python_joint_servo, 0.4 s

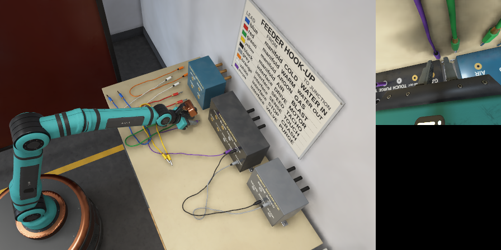R joints 12 18 99 -10 13 12, 947 -193 33, 74 -19 -65, 25 97 0, 26. Camera 374 -826 1352, 34 40 -85, 79 -62 3
arm.servo_j([0.204, 0.310, 1.735, -0.180, 0.226, 0.210])
arm.gripper.move(0.026)

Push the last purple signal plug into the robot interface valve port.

arm.servo_j([0.204, 0.326, 1.747, -0.220, 0.198, 0.252])
